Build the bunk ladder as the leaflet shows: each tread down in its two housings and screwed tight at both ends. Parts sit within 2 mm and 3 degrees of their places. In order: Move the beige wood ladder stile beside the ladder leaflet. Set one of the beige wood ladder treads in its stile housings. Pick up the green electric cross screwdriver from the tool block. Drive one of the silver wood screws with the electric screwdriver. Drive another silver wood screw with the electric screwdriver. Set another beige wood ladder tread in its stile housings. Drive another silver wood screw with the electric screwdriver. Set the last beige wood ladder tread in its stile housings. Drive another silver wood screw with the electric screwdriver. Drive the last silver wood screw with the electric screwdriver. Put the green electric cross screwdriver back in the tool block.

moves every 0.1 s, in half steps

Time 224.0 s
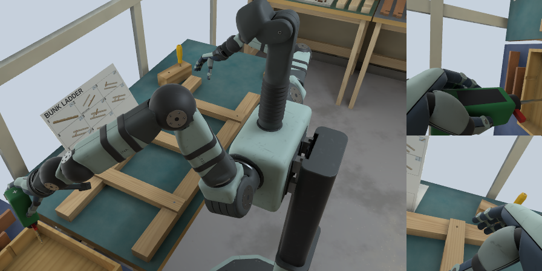C543 R497719588463589471437499578078t512494604i518584605m503584606r490585603e590676549 L392685379462587471568506427036t510480604i521431606m504431607r488407601e486611384

hold
hold
B500499500
B499496499
B498492499
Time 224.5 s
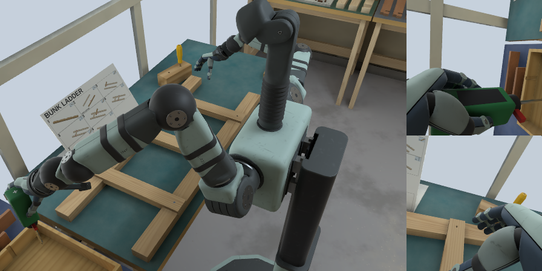C543 R497719589463589472438499578078t512494604i518584605m503584606r490585603e591676550 L392685379462588471568506427036t510480604i521431606m504431607r488407601e486611384

B498487498
R506500502 B497483497
B496478496
B495474496
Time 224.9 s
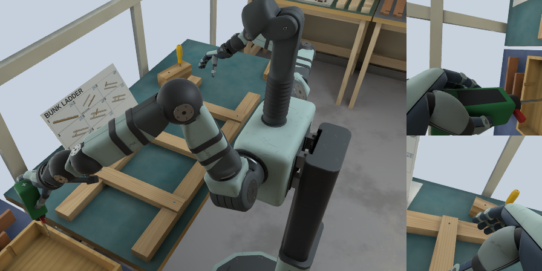C543 R502719595463589472438499579078t512494604i518584605m503584606r490585603e596677555 L396685386461588471568506427036t510480604i521431606m504431607r488407601e490611390

B495470495
B494466494
B493462493
B492458493
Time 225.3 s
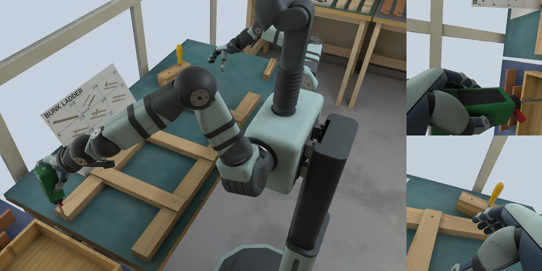C543 R512719605463589473439499580078t512494604i518584605m503584606r490585603e606676566 L402685398461588472567506426036t510480604i521431606m504431607r488407601e498611403

B491455492
B490452492
B490449491
B490446491
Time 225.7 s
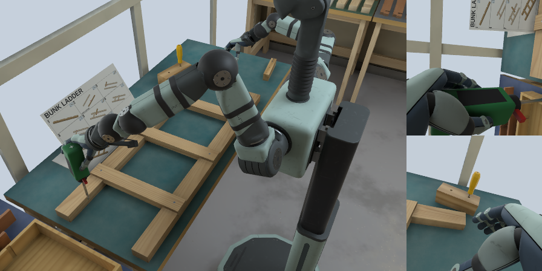C543 R531719624462589473442499581078t512494604i518584605m503584606r490585603e623677580 L416685420460588473565506424036t510480604i521431606m504431607r488407601e510611420

B489443490
B489441490
B489439490
B488437489
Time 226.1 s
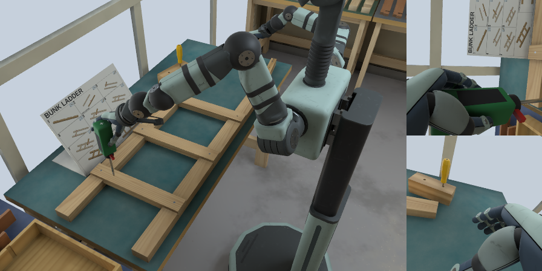C543 R552719645461589474444499583078t512494604i518584605m503584606r490585603e642676598 L431685444459587474562506422036t510480604i521431606m504431607r488407601e526611441

B487435489
B487434489
B487434489
B487432488
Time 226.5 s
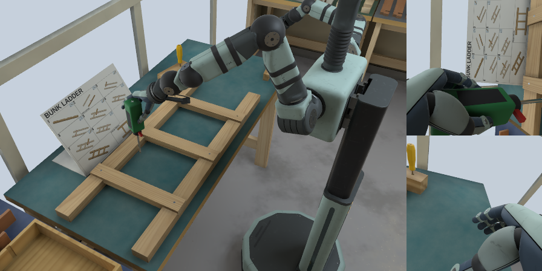C543 R577719667460589476447499585078t512494604i518584605m503584606r490585603e666677618 L449685470458587475560506420036t510480604i521431606m504431607r488407601e544611465

B487431488
B487431488
B486431488
B487433488
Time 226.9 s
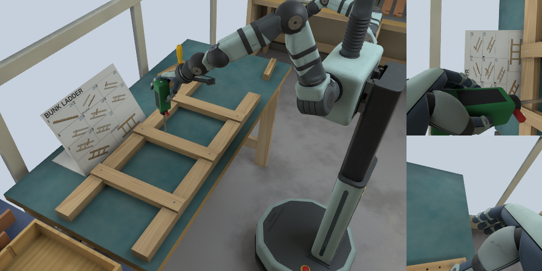C543 R604719690460589477450499586078t512494604i518584605m503584606r490585603e690676637 L469685498458587476557505418036t510480604i521431606m504431607r488407601e563611488

B487434489
B487434489
B487435489
B488438489
